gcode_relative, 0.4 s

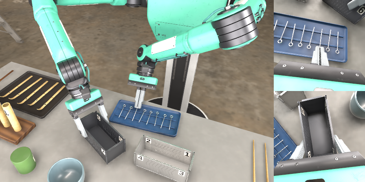R 660 -170 55, 22 42 -88, 88 -48 -1, 78. L 472 -81 20, 65 4 -76, 5 -100 0, 2. Camera 1092 133 646, -72 -26 -64, -34 94 1

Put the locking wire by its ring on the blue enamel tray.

T1 G91 G1 X-0.4 Y-0.1 Z0.0 A-0.4 B-0.2 C0.0 S105.6
T2 G91 G1 X0.8 Y-0.1 Z-0.3 A0.0 B0.0 C0.0 S14.4
